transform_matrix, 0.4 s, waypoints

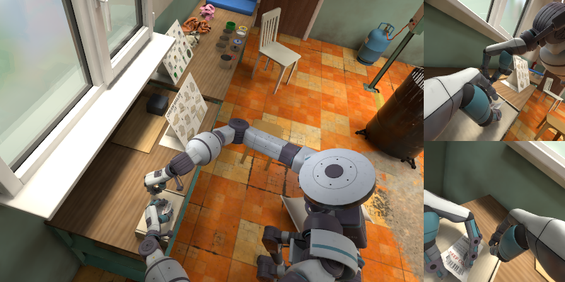R 827 58 143, 0 -1 -100, 96 27 0, 0, tips 20 50 152, 30 64 155, 6 63 154. L 750 103 112, -28 -77 -57, -86 47 -21, 25, tips 22 -35 153, 30 -81 155, 6 -81 154. Base. Camera 540 637 1328, 8 -64 -77, -95 -28 13
right matrix: -0.271 0.962 0.004 0.827 0.962 0.271 -0.008 0.058 -0.009 0.002 -1.000 0.143; gripper: 0.000; thumb: 0.020 0.050 0.152; index: 0.030 0.064 0.155; middle: 0.006 0.063 0.154
left matrix: -0.427 -0.859 -0.282 0.750 -0.429 0.467 -0.773 0.103 0.796 -0.209 -0.567 0.112; gripper: 0.025; thumb: 0.022 -0.035 0.153; index: 0.030 -0.081 0.155; middle: 0.006 -0.081 0.154
base: 0.000 0.000 0.000

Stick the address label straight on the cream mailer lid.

right matrix: -0.313 0.950 0.004 0.827 0.950 0.313 -0.008 0.058 -0.009 0.001 -1.000 0.143; thumb: 0.021 0.051 0.152; index: 0.030 0.062 0.154
left matrix: -0.447 -0.893 -0.044 0.749 -0.615 0.343 -0.710 0.104 0.650 -0.290 -0.702 0.113
